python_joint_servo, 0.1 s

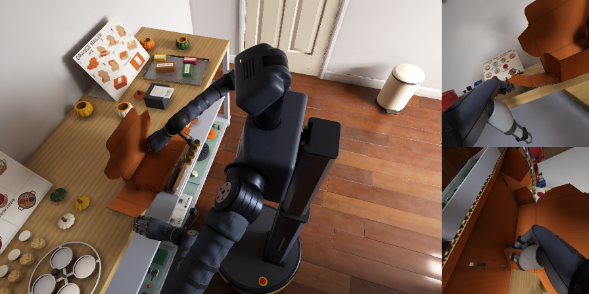R joints 49 40 -76 105 25 -46 0, 554 -97 882, 49 -20 -85, 40 92 1, 0, tips 15 41 123, 21 53 126, 4 51 123, -13 49 121, -27 48 109. L joints 38 62 -105 117 -57 -70 137, 428 234 850, 63 -19 -76, -78 -13 -61, 96, tips 15 12 123, 21 -103 125, 4 -106 125, -12 -107 122, -28 -104 102. Torso joints 759. Base. Camera -7 539 1951, 20 -55 -81, -95 -30 -3
right.servo_j([0.862, 0.706, -1.331, 1.837, 0.440, -0.800, -0.002])
right.gripper.move(0.000)
right.move_thumb(0.015, 0.041, 0.123)
right.move_index(0.021, 0.053, 0.126)
right.move_middle(0.004, 0.051, 0.123)
right.move_ring(-0.013, 0.049, 0.121)
right.move_little(-0.027, 0.048, 0.109)
left.servo_j([0.663, 1.089, -1.835, 2.043, -0.993, -1.217, 2.384])
left.gripper.move(0.096)
left.move_thumb(0.015, 0.012, 0.123)
left.move_index(0.021, -0.103, 0.125)
left.move_middle(0.004, -0.106, 0.125)
left.move_ring(-0.012, -0.107, 0.122)
left.move_little(-0.028, -0.104, 0.102)
torso.move(0.759)
base.move(0.000, 0.000, 0.000)

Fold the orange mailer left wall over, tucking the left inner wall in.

right.servo_j([0.856, 0.701, -1.342, 1.805, 0.457, -0.782, -0.011])
right.move_thumb(0.022, 0.081, 0.100)
right.move_index(0.018, 0.027, 0.112)
right.move_middle(0.005, 0.043, 0.119)
right.move_ring(-0.012, 0.044, 0.119)
left.servo_j([0.760, 1.177, -1.794, 2.160, -0.835, -1.034, 2.345])
left.move_index(0.021, -0.105, 0.124)
left.move_middle(0.005, -0.106, 0.125)
left.move_little(-0.029, -0.105, 0.102)
